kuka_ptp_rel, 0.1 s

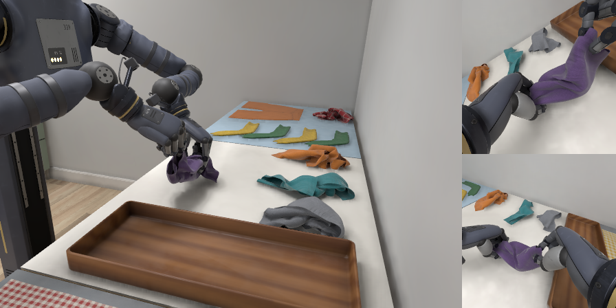R joints 46 51 -60 129 39 -63 78, 463 -82 138, -2 47 -89, 100 7 2, 0, tips 16 41 123, 16 56 125, 7 45 63, -10 43 56, -22 42 51. L joints 54 35 -82 120 22 -78 89, 462 39 51, 0 -21 -98, -100 0 0, 5, tips 15 -34 124, 16 -64 125, 7 -44 65, -10 -42 59, -21 -41 54. Torso joints 659. Base. Camera 781 -744 401, -25 91 -34, 96 28 4

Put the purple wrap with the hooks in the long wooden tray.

L: PTP_REL {A1 0.15, A2 0.01, A3 0.16, A4 0.14, A5 0.25, A6 -0.20, A7 -0.09}
L: GRIP(0.0)
L: SET_middle({middle_x 0.2, middle_y -0.5, middle_z -1.1})
L: SET_ring({ring_x -0.1, ring_y -0.6, ring_z -1.2})
